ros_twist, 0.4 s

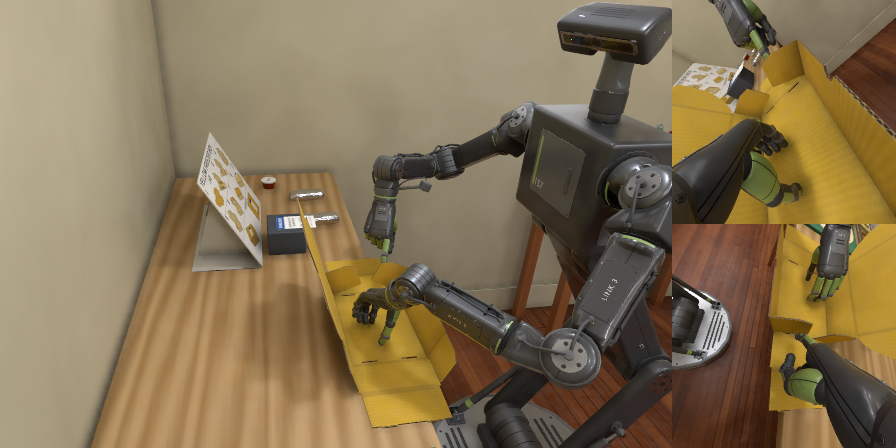R 385 -245 869, -16 -32 -94, 41 84 -35, 0, tips 31 81 90, 27 143 97, 5 40 64, -10 37 59, -21 38 54. L 472 31 818, 21 2 -98, -17 98 -2, 57, tips 15 -11 124, 21 -83 126, 4 -83 125, -12 -84 122, -28 -86 109. Base. Camera 714 904 1565, -14 -87 -47, -99 15 2

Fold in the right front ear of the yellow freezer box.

right_twist: {linear: {x: -0.085, y: -0.011, z: -0.060}, angular: {x: 0.36, y: -0.22, z: -0.23}}
right_gripper: {position: 0.000}
right_thumb: {thumb_x: 0.000, thumb_y: 0.000, thumb_z: 0.000}
right_index: {index_x: 0.000, index_y: 0.000, index_z: 0.000}
right_middle: {middle_x: 0.000, middle_y: 0.000, middle_z: 0.000}
right_ring: {ring_x: 0.000, ring_y: 0.000, ring_z: 0.000}
right_little: {little_x: 0.000, little_y: 0.000, little_z: 0.000}
left_twist: {linear: {x: 0.000, y: 0.000, z: 0.000}, angular: {x: 0.00, y: 0.00, z: 0.00}}
left_gripper: {position: 0.061}
left_thumb: {thumb_x: 0.000, thumb_y: 0.000, thumb_z: 0.000}
left_index: {index_x: 0.000, index_y: 0.000, index_z: 0.000}
left_middle: {middle_x: 0.000, middle_y: 0.000, middle_z: 0.000}
left_ring: {ring_x: 0.000, ring_y: 0.000, ring_z: 0.000}
left_little: {little_x: 0.000, little_y: 0.000, little_z: 0.000}
cmd_vel: {linear: {x: 0.000, y: 0.000}, angular: {z: 0.000}}
